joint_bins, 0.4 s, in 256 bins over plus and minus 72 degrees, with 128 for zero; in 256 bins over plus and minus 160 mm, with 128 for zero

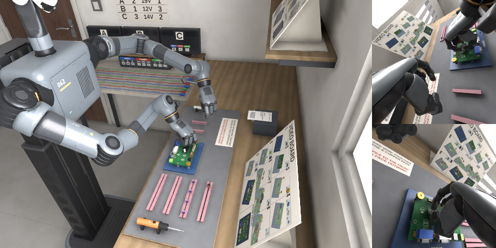R joints 50 -2 -80 76 13 -100 108, 480 146 852, 0 -7 -100, 93 -38 3, 0, tips 17 35 107, 25 54 109, 6 45 63, -14 43 56. L joints 20 75 -31 105 95 -51 -37, 537 312 914, 0 0 -100, -55 83 0, 16, tips 17 -23 108, 26 -69 109, 6 -44 75, -13 -40 66. Torso joints 712. Base. Camera 752 -691 1653, -24 75 -61, 96 26 -6

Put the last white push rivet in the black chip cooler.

130 128 126 127 131 129 130 0 128 128 128 128 128 128 128 128 128 128 128 128 128 128 128 128 128 128 128 43 128 128 128 128 128 128 128 128 128 128 128 128 128 128 128 128
